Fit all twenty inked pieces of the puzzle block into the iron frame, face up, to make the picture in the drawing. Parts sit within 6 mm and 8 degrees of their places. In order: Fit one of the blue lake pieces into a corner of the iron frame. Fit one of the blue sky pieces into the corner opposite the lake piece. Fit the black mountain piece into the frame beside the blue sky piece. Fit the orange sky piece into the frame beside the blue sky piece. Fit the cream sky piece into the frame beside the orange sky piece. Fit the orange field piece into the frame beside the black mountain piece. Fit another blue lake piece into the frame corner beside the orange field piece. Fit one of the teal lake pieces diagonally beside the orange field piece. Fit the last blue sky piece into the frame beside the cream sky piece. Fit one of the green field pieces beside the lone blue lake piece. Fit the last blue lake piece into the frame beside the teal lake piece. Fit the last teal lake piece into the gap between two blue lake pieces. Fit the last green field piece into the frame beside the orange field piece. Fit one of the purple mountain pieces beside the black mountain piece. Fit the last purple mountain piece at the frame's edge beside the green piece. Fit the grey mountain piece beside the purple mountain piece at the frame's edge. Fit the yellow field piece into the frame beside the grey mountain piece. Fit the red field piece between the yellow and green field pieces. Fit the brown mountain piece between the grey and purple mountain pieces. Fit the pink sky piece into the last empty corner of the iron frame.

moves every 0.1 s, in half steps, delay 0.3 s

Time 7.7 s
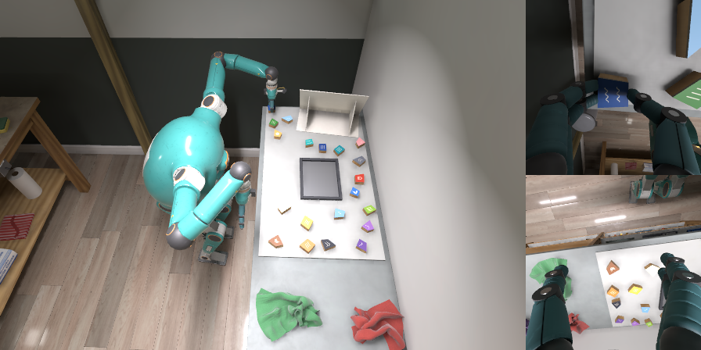C553 R477785429500600501513499599126t500425646i512574647m488574647e426762388 L505840633500600499501499400037t500527645i512473646m488472646e434779659

L504450418500462500500e541482496
L511464396500450500500e563470490
L519478384499444502500
L526490382499444502500
L535496384497444500500
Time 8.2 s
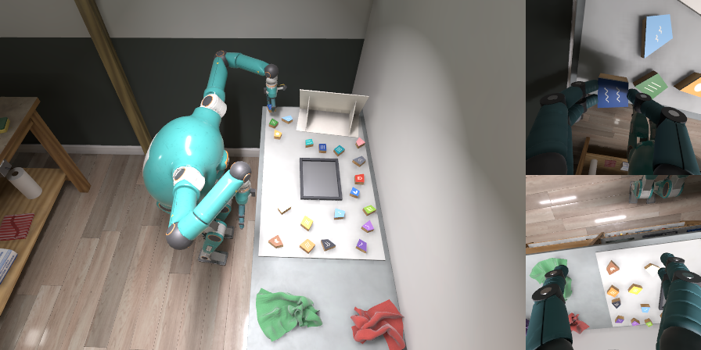C553 R477785429500600500513499599126t500425646i512574647m488574647e425762388 L505828616500600500528500404037t500527645i512473646m488472646e443776657

L545498386498444499500
L558500393498444499500
L567502400497444500500e599456424
L574504408497444500500e591462418
L576502415498446499500
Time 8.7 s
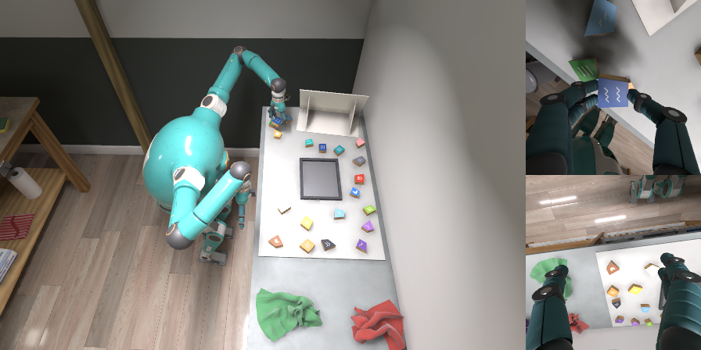C553 R477785429500600500513500599126t500425646i512574647m488574647e425762388 L517827582500600500576500435037t500527645i512473646m488472646e471763645

L567504428498454499500
L552502444498464499500
L538500463500476497500
L524498478501486498500
L510500490500492500500
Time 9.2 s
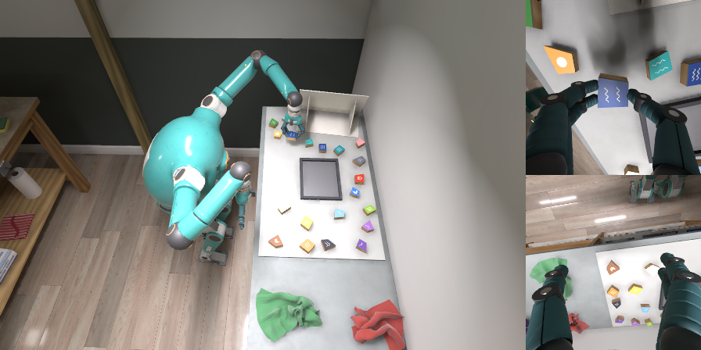C553 R477785429500600500513499599126t500425646i512574647m488574647e425762388 L534828562500600499596500472037t500527645i512473646m488472646e491757624

hold
L499500502498500499500
hold
hold
B500498500
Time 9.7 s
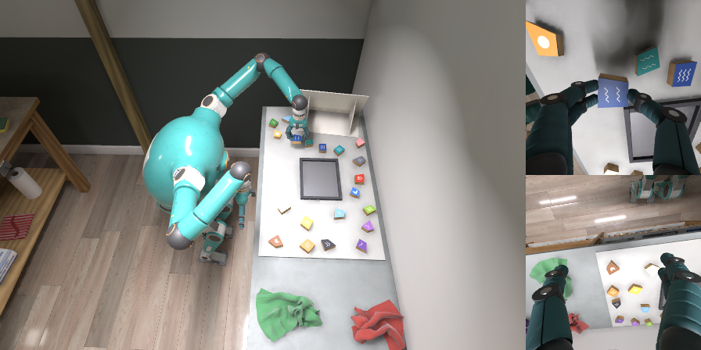C553 R477785429500600501513499599126t500425646i512574647m488574647e425762388 L536828560500600499597500477037t500527645i512473646m488472646e493757620

B501495501
B502491502
B503486502
B504482502
B505479503
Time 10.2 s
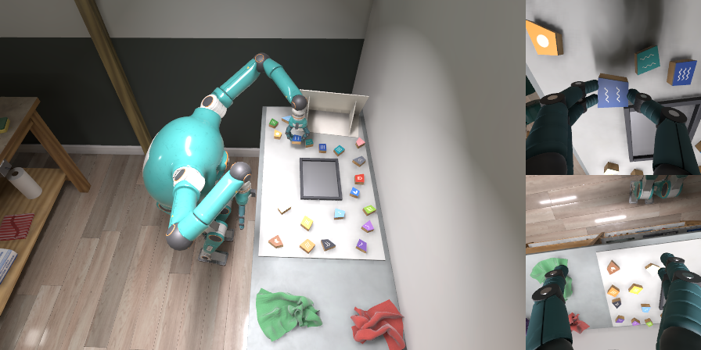C553 R478785427500600500512500599126t500425646i512574647m488574647e426762386 L536828559500600499597499477037t500527645i512473646m488472646e493757619

B505477504
B506474505
B506471505
B507468505
B507466505
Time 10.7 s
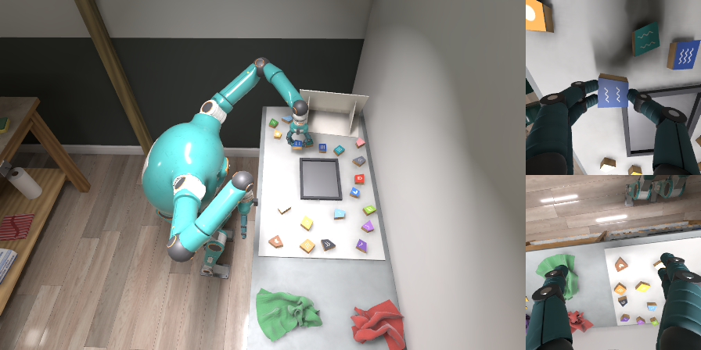C553 R480785416500600500511500599126t500425646i512574647m488574647e429762374 L537828549500600499598499478037t500527645i512473646m488472646e493757608

B508465505
B508464505
B508462506
B508462506
B509462506
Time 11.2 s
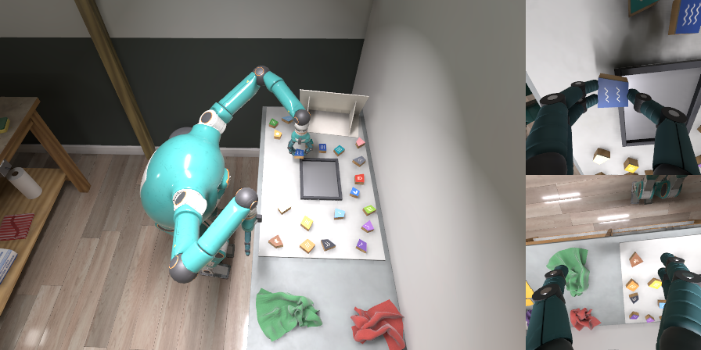C553 R484785398500600500509500600126t500425646i512574647m488574647e434762355 L538828532500600499598499480037t500527645i512473646m488472646e493757591

B509462506
L502500501 B508463506
B508464506
B507465506
B507467505
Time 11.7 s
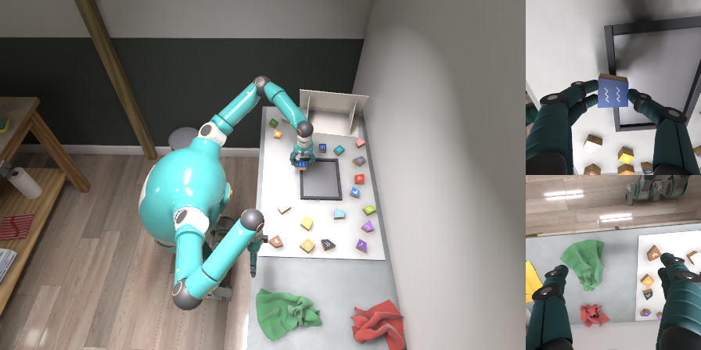C553 R489785379500600501507499600126t500425646i512574647m488574647e440762335 L541828514500600499598500482037t500527645i512473646m488472646e494757571

B507470504
B506472504
B505475504
B505478504
B504482503
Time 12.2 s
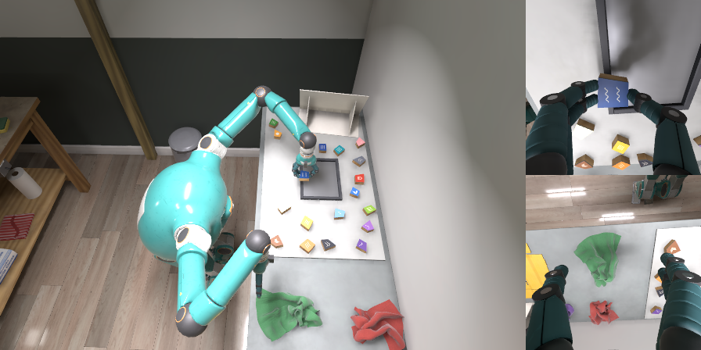C553 R494785362500600501505499600126t500425646i512574647m488574647e445762318 L542828498500600499599500484037t500527645i512473646m488472646e495757555

B503485502
B503488502
B502492502
B501496501
hold
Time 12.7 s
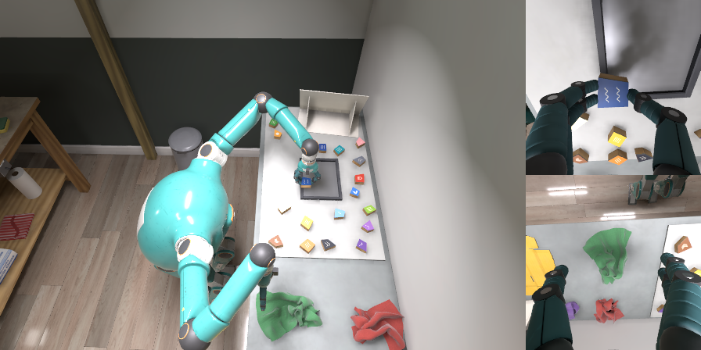C553 R496785353500600501504499600126t500425646i512574647m488574647e448762308 L543828490500600499599500485037t500527645i512473646m488472646e495757546

hold
hold
hold
L503500500
L513500500
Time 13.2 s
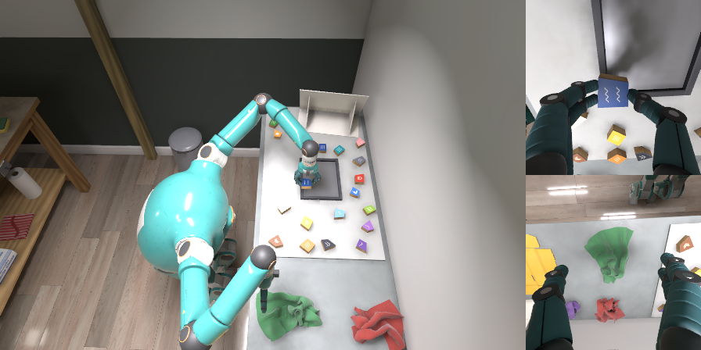C553 R496785353500600501504499600126t500425646i512574647m488574647e449762307 L544828489500600499599500485037t500527645i512473646m488472646e495757545

L527498498
L554496495
L579496492
L597500490502500501500
L603506490
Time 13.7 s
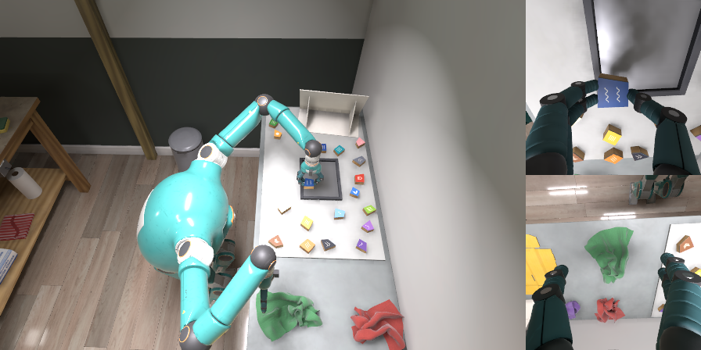C553 R496785353500600501504499600126t500425646i512574647m488574647e449762307 L550828489500600499599500485037t500527645i512473646m488472646e498757542

L590516490
L566526495500500500500
L542526497
L524520498t500482495m500516496
L510510500
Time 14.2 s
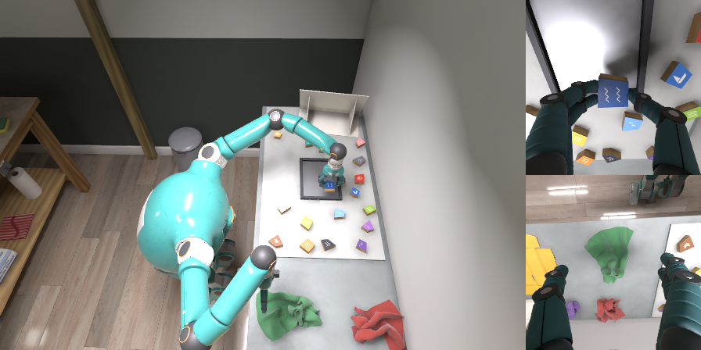C553 R497785353500600500504499600126t500425646i512574647m488574647e449762307 L574831486498600499599501485037t500527645i512473646m488472646e511765525

hold
hold
hold
hold
L500508500
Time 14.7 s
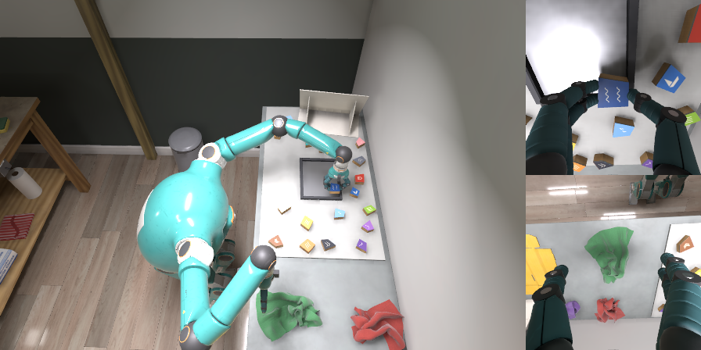C553 R496785353500600501504499600126t500425646i512574647m488574647e449762307 L577834486499600500599501485037t500527645i512474646m488473646e513768522

L498518499
L498524499e502502497
L501522498
L502516497
L504512495
L502508497
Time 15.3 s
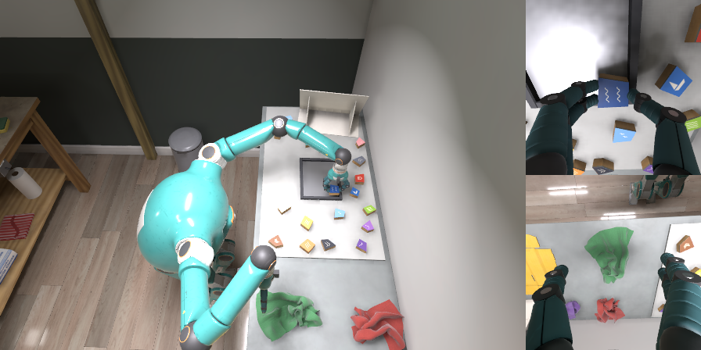C553 R496785353500600501504499600126t500425646i512574647m488574647e449762307 L577838485499600500599501485037t500527645i512474646m488473646e513769522

L501504498t500486496i500511497m500512497
L500502500t500495499i500504499m500504499
Lt500501500i500499500m500499500
Lt500502500i500498500m500498500
Lt500503500i500497500m500497500
